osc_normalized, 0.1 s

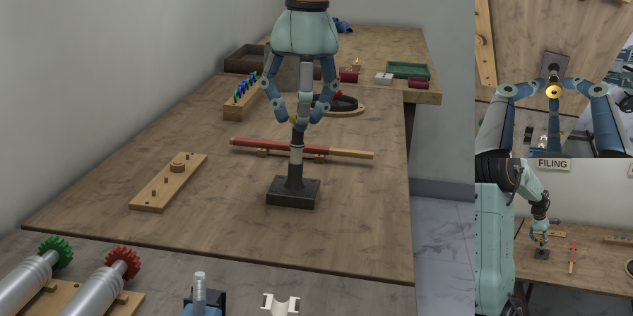R 392 -192 926, 0 1 -100, -76 64 0, 34, tips 0 -24 147, 21 13 146, -22 13 147. Camera 643 634 1168, -18 -92 -34, -98 18 4

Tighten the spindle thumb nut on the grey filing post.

[0.000, 0.000, 0.000, 0.000, 0.000, -0.011, 0.67, 0.000, 0.000, 0.000, 0.000, 0.000, 0.000, 0.000, 0.000, 0.000]
